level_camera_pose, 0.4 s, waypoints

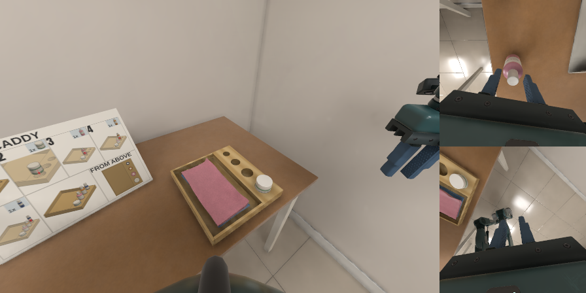R 345 221 214, -1 100 0, 99 1 -15, 26. L -758 399 71, 1 100 -1, 94 0 35, 48. Base. Camera 505, 0 61 79, 100 0 0
R586555303499600500599501485026 L310600268501600499594500535048 B500500500

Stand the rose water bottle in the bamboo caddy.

L311600268501600500594499535039
